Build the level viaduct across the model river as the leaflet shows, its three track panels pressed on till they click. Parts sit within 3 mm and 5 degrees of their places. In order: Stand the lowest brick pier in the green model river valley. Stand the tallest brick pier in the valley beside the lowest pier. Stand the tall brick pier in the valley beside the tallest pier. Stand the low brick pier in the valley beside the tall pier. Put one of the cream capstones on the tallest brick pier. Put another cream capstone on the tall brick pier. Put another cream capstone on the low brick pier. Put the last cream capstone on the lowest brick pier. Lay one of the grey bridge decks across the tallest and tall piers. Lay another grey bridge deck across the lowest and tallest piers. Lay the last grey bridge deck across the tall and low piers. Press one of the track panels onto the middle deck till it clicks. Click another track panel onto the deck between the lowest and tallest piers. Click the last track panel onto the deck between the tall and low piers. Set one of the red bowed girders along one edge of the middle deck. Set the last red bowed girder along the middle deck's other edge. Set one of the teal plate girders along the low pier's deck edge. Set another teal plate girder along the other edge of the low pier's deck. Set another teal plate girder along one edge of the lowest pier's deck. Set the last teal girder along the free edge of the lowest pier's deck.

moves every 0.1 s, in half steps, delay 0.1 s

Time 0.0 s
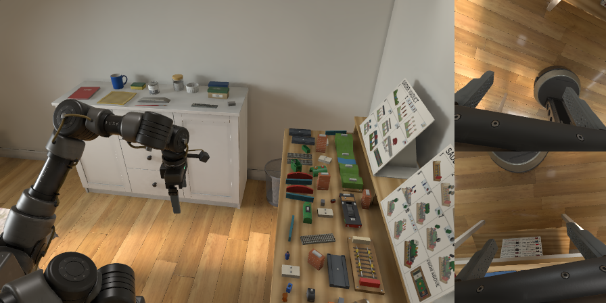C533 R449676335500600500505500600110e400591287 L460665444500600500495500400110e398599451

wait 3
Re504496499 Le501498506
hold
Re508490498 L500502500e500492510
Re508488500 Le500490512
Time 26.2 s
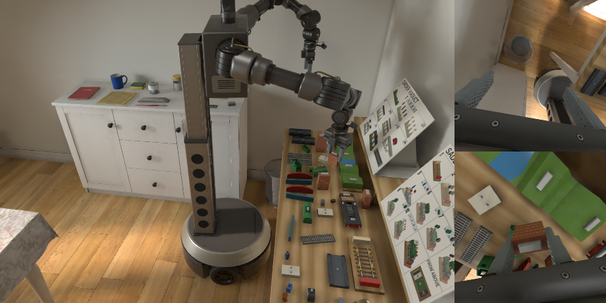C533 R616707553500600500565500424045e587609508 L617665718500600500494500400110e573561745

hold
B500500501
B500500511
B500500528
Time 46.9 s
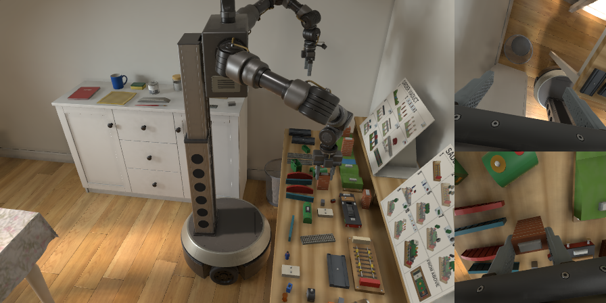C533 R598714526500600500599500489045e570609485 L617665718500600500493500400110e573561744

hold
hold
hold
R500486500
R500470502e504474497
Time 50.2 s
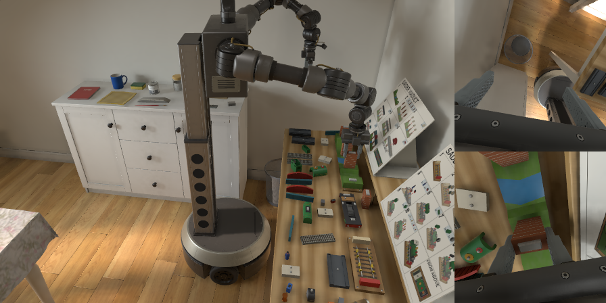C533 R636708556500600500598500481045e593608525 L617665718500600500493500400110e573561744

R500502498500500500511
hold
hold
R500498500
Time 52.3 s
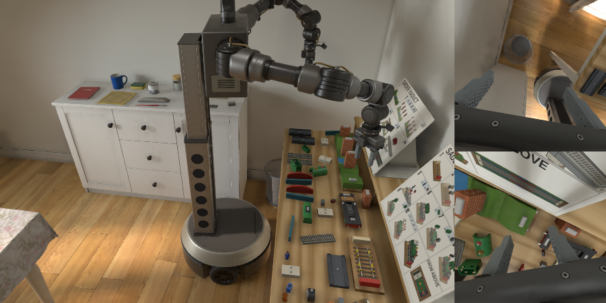C533 R635691521500600500540500408056e583598499 L617665718500600500493500400110e573561744

R497502409500570500500
R497522419500558500500
R497542435498546500500
R498546462498528500500
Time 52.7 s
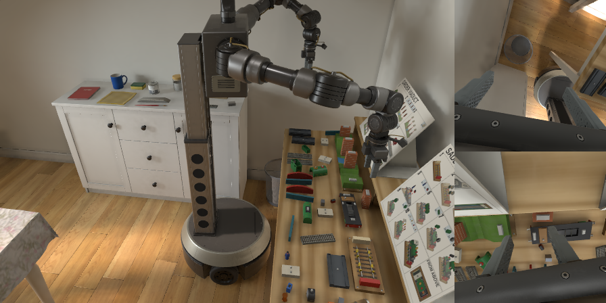C533 R634692503500600501492501400056e578601493 L617665718500600500493500400110e573561744

R501540484500512500500
R501524496
hold
hold
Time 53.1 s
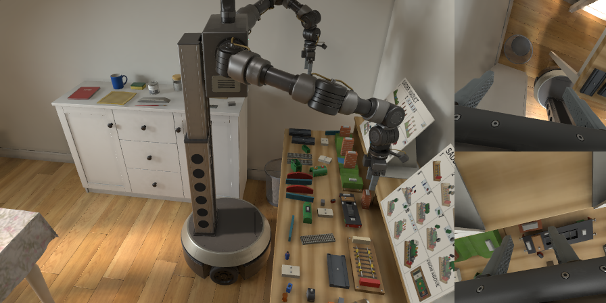C533 R634700498500600501479501402056e578606494 L617665718500600500493500400110e573561744

hold
R498508500
R498522502498502500500
R498544502
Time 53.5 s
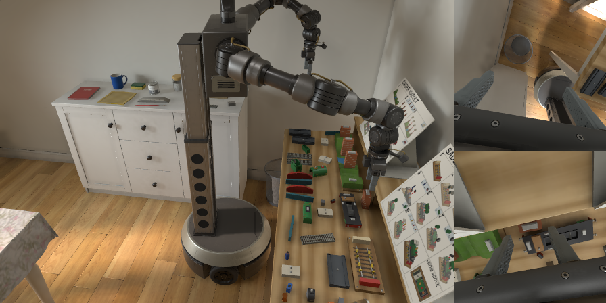C533 R634701498500600500479500402056e579608495 L617665718500600500493500400110e573561744

R498558500500502498500
R498558500500502498500
R500548498
R500534500
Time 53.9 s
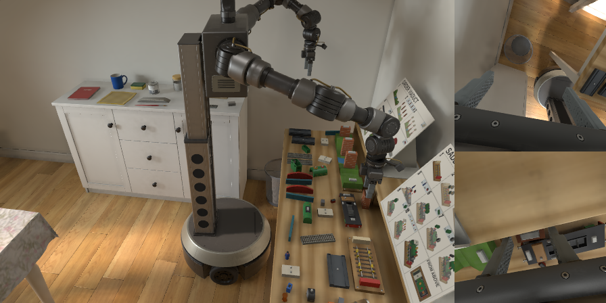C533 R633711498500600500477500403056e579613497 L617665718500600500493500400110e573561744

R498522500
R500510500
R500504500
hold
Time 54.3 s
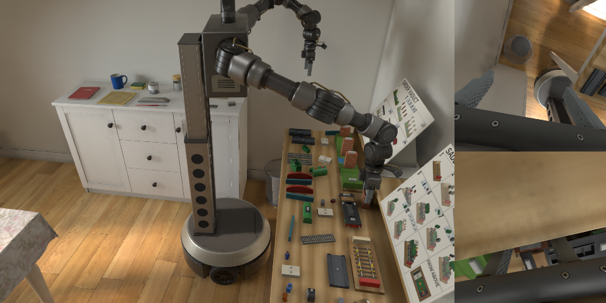C533 R633717498500600500477500403056e580617500 L617665718500600500493500400110e573561744

R500500500500500500460
R500500500500500500460
R498500500500500500460
R498500500500500500460
R500500500500500500490
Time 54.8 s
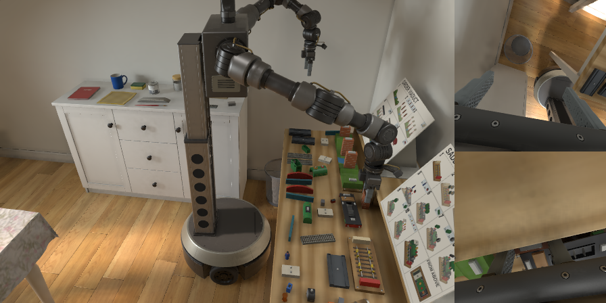C533 R633717498501600500477500403045e580617500 L617665718500600500493500400110e573561744

R500500500500500500490
R500500500500500500490
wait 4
R500484500
R500464500
R500436500
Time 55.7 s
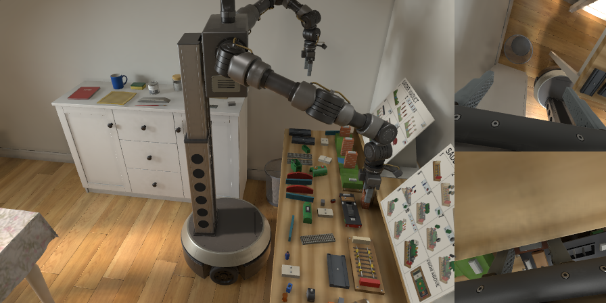C533 R633716498501600499477500403045e579616499 L617665718500600500493500400110e573561744

R498412500
R499400504502500502500
R498402511502504502500e496432478
R495430524500524502500e498446488
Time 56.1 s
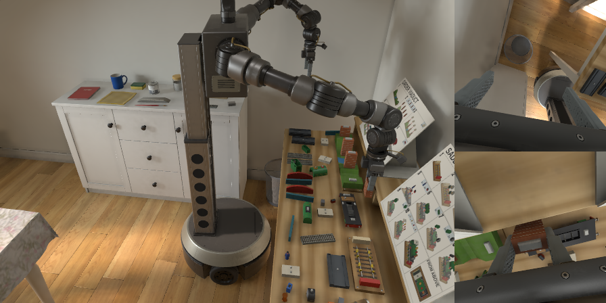C533 R633699498501600500477500403045e577606493 L617665718500600500493500400110e573561744

R491466535500544502500e499470496
R489496543500558502500e503490504
R489510547500566500500
R488518551500568500500e504514507
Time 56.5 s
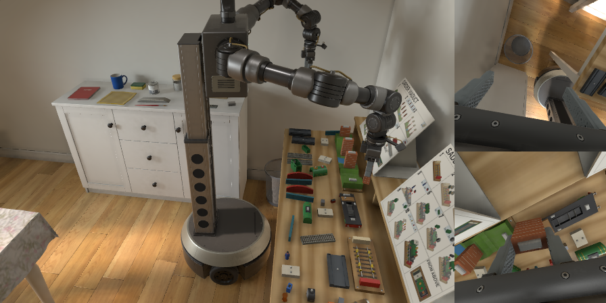C533 R632690505500600500451500413045e577598491 L617665718500600500493500400110e573561744

R486520552500568500500e508512511
R487518554500568500500e509516512
R487518556500568500500e509522514
R487520556502568500500
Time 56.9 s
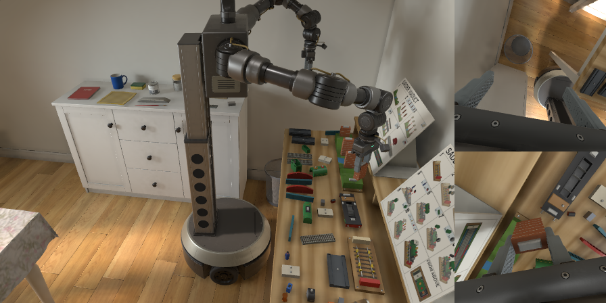C533 R629694516500600499415500447045e578601493 L617665718500600500493500400110e573561744

R489520553502566500500
R488520551500566500500e510518520
R487518548500562502500e513508522
R489514537500546502500
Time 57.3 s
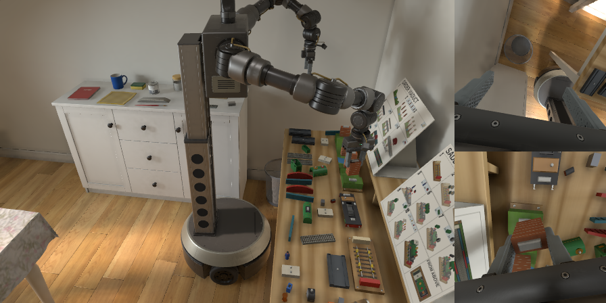C533 R627698528500600500400500494045e580606496 L617665718500600500493500400110e573561744

R495508524500530500500
R498504511500516500500
R498502502
hold
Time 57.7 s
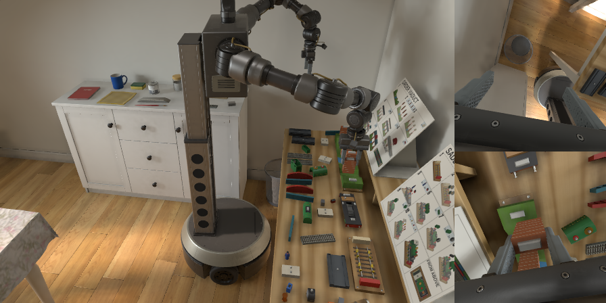C533 R625701533500600500402500519045e581608499 L617665718500600500493500400110e573561744

R500498500
hold
hold
R510506488
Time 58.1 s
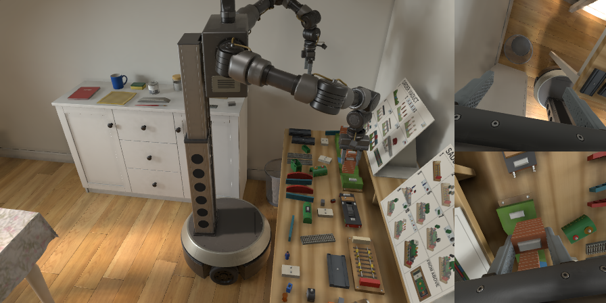C533 R625701533500600500402500519045e582608499 L617665718500600500493500400110e573561744

R520512477
R523514473500500498500
R521514475
R513516483
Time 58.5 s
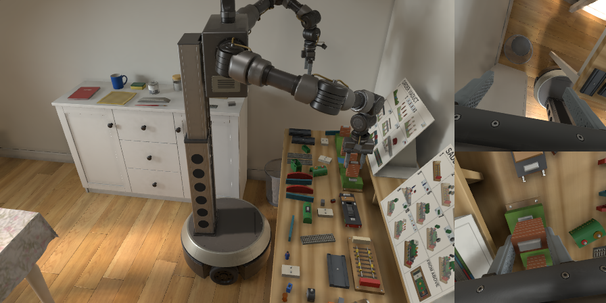C533 R629703529500600500402500519045e582609500 L617665718500600500493500400110e573561744

R505518495
R500516500
R500512500
R500510500
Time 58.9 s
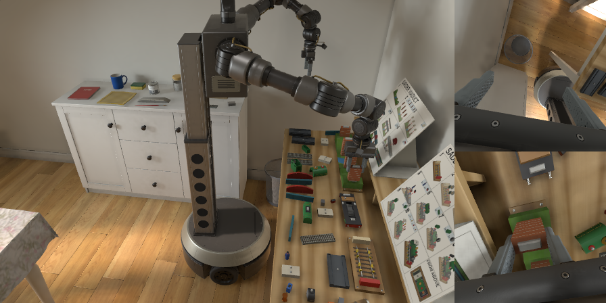C533 R630707527500600500402500519045e582611501 L617665718500600500493500400110e573561744

R500512500
hold
hold
R500502500500502500511
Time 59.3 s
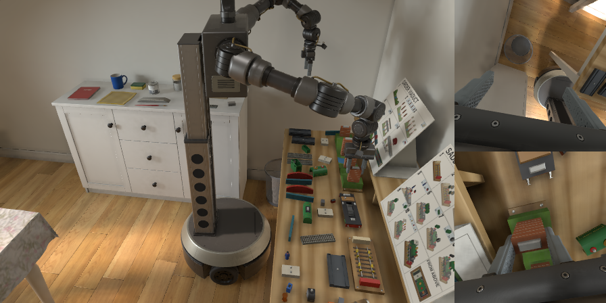C533 R630708527500600500402500519045e582612502 L617665718500600500493500400110e573561744

R500500500
hold
hold
hold
hold
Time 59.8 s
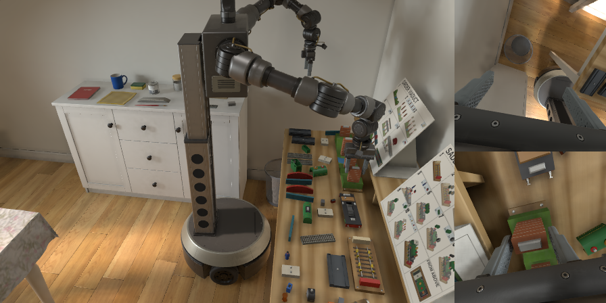C533 R630708527500600500402500520056e582612502 L617665718500600500493500400110e573561744

hold
R500486500
R500468500
R500440500
R497420507500496500491e501440485
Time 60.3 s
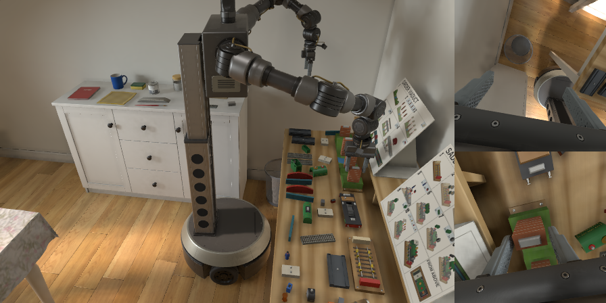C533 R630705528500600500402500520056e582610501 L617665718500600500493500400110e573561744

R492428528500480500500e510430498
R482452553500464502500e511444512
R475478577500448502500
R474494591500438500500
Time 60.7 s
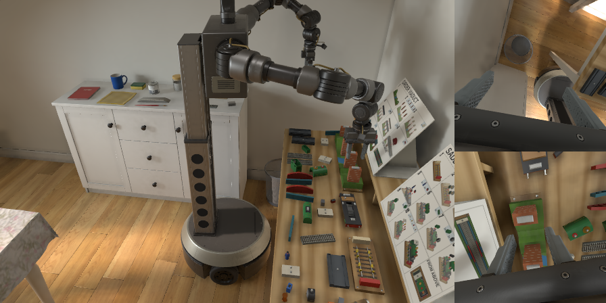C533 R628691533500600500400500507047e583598500 L617665718500600500493500400110e573561744

R471506596500434500500
R471508594500436500500
R472524592500438502500
R473540585500442502500
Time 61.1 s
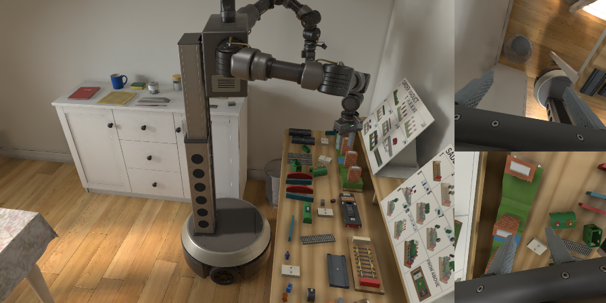C533 R623691553501600500408501460047e588598509 L617665718500600500493500400110e574561744

R476554581500446500500
R479562574500450500500
R481568563502458500500
R482568551502466500500
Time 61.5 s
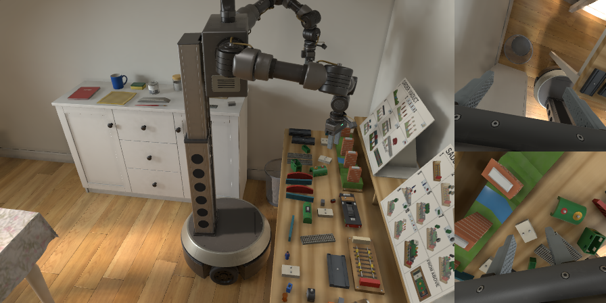C533 R617702570500600499431499427047e593604523 L617665718500600500493500400110e574561744

R488556531500478500500
R495538515500490498500
R499520504
hold
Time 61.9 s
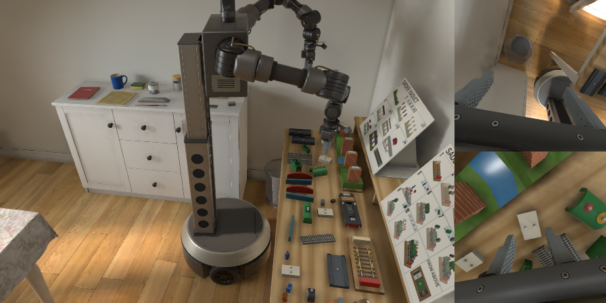C533 R615714578500600499445500416047e594612531 L617665718500600500493500400110e574561744

hold
hold
hold
R500512500
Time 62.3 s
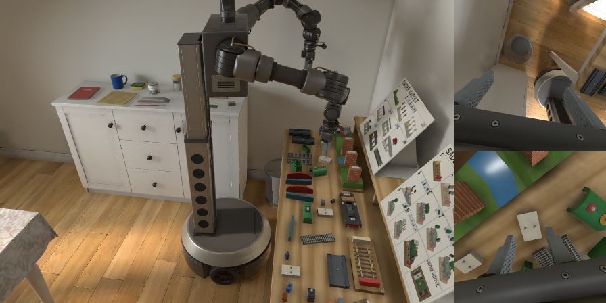C533 R615715578500600500445500416047e593613531 L617665718500600500493500400110e574561744

R500526500
R500542500
R500550500
R498542500
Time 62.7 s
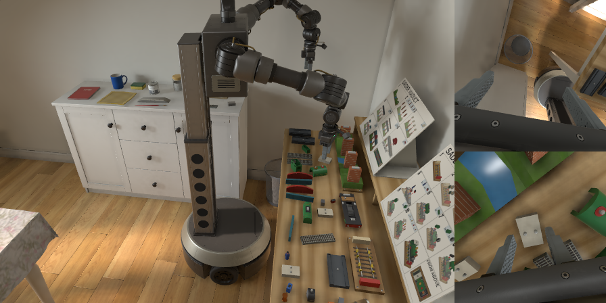C533 R615721578500600500445500416047e593617532 L617665718500600500493500400110e574561744

R498528500
hold
R500504498
hold
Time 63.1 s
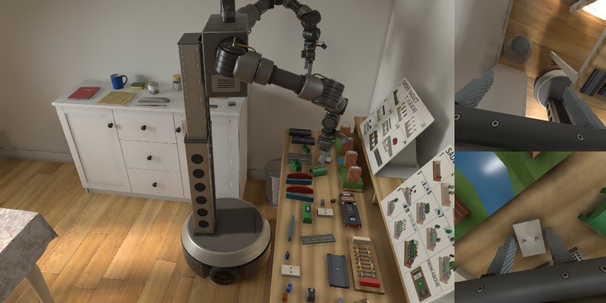C533 R615726578500600500445500416047e592621534 L617665718500600500493500400110e574561744

R500500500500500502460
R500500500500500502460
R500500500500500500460
R500500500500500500464
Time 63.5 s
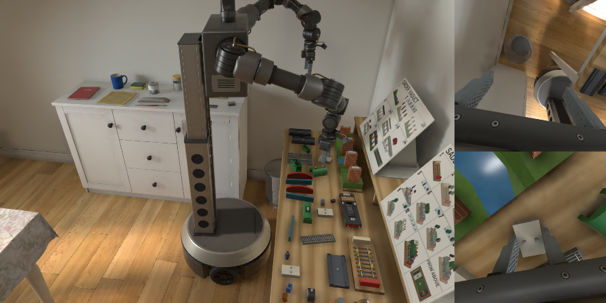C533 R615727578500600500445500416036e592621534 L617665718500600500493500400110e574561744

hold
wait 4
R500482498
R500462500
R507432503500498498500
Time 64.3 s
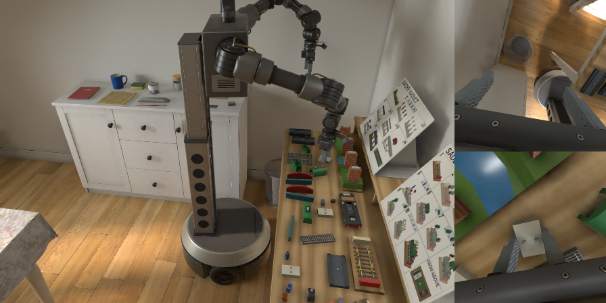C533 R615725578500600500445500416035e592621534 L617665718500600500493500400110e574561744

R514408507500496500500
R534400515500484500500
R552408524500470500500
R572424532500460500500
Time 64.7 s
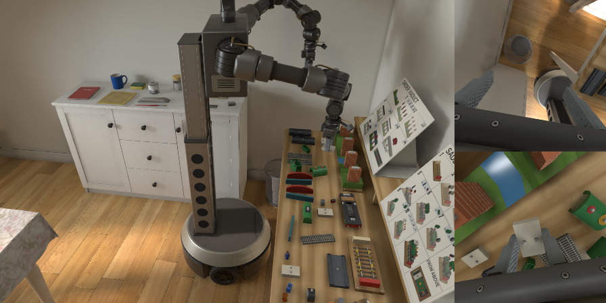C533 R618708580501600500450500413035e595609532 L617665718500600500493500400110e574561744

R576444533500458502500
R565462527500466500500
R545476519500478498500
R522490510500490498500
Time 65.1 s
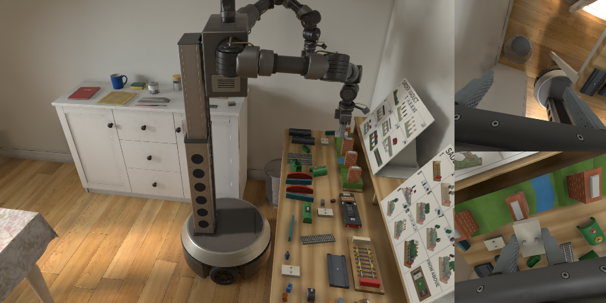C533 R634695587500600500478500403035e598598546 L617666718500600500493500400110e574561744

hold
hold
hold
R512508498500498500500
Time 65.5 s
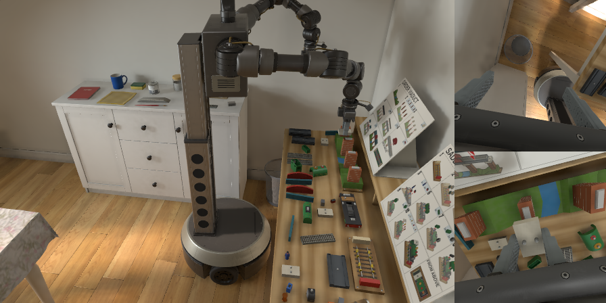C533 R636694587500600500480500402035e598598547 L617665718500600500493500400110e574561744

R523514495
R527518494
R525516493
R515518495
